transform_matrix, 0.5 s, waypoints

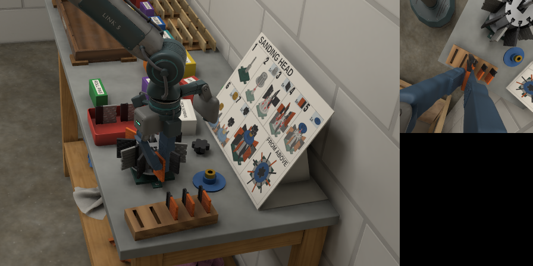R 619 -236 164, 0 -1 -100, 96 27 0, 5. Camera 291 -1296 993, 30 78 -55, 95 -31 8
matrix: -0.267 0.964 0.001 0.619 0.964 0.267 -0.005 -0.236 -0.005 -0.001 -1.000 0.164; gripper: 0.005

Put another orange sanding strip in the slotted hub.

matrix: -0.963 0.270 -0.001 0.656 0.270 0.963 -0.005 -0.122 -0.001 -0.005 -1.000 0.184; gripper: 0.000
